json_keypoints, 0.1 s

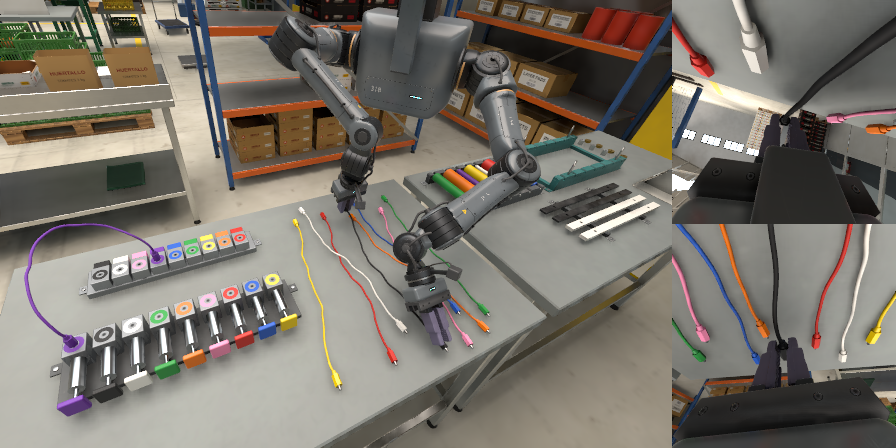R 386 -40 64, -25 -17 -95, 76 -64 -8, 14. L 702 321 47, 54 59 -60, -79 60 -12, 14. Base. Camera 1150 212 678, -71 -26 -65, -39 92 7
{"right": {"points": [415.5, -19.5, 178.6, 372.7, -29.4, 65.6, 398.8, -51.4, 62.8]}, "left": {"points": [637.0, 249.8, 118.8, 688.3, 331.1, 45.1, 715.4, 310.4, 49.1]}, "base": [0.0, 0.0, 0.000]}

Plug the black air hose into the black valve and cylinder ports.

{"right": {"points": [438.2, -7.6, 209.5, 396.5, -3.5, 96.6, 412.7, -15.0, 92.0]}, "left": {"points": [642.3, 272.9, 141.7, 696.3, 344.8, 61.6, 713.3, 336.3, 67.9]}, "base": [-0.1, -0.1, 0.000]}
